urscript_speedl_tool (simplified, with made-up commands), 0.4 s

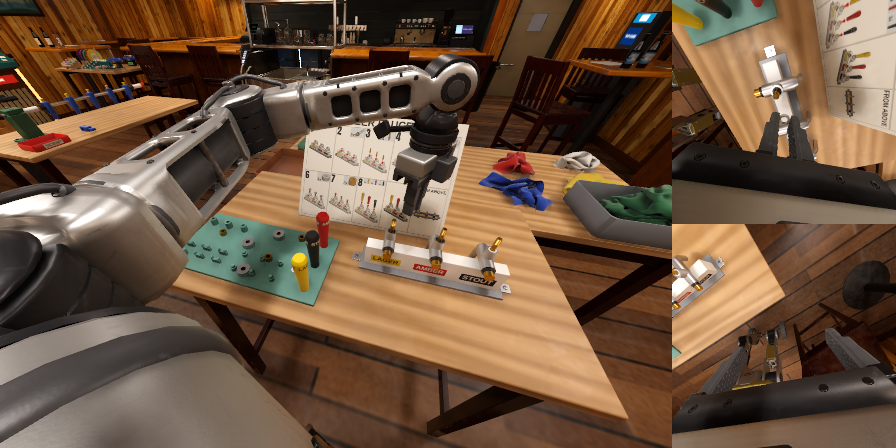R 423 142 35, 0 100 0, 82 0 -57, 110. L 150 271 352, 0 100 0, 72 0 70, 14. Base. Head 34 42. Camera 453, 0 67 74, 100 0 0

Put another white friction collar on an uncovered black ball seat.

right: speedl(in_tool([0.000, 0.000, 0.000, 0.00, 0.00, 0.00]), a=5)
right: rq_move(0)
left: speedl(in_tool([-0.143, 0.072, 0.002, 0.00, 0.00, 0.00]), a=5)
left: rq_move(255)
set_base([0.000, 0.000, 0.000])
set_head([0.00, 0.00])
